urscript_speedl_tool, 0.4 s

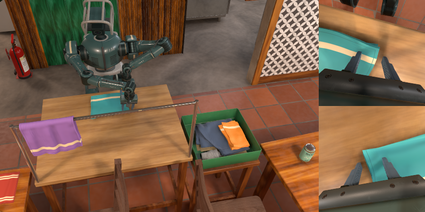R -196 1424 1459, -15 98 10, -97 -13 -21, 55. L -219 1423 1600, -8 98 -16, 97 11 20, 55. Base. Camera 2242, 1 69 72, 100 -1 0

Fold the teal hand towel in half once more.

speedl(in_tool([0.000, 0.000, 0.004, 0.01, 0.00, 0.00]), a=5) # right
rq_move(129) # right
speedl(in_tool([-0.001, -0.002, 0.009, 0.00, 0.00, 0.00]), a=5) # left
rq_move(128) # left
set_base([0.000, 0.000, 0.000])
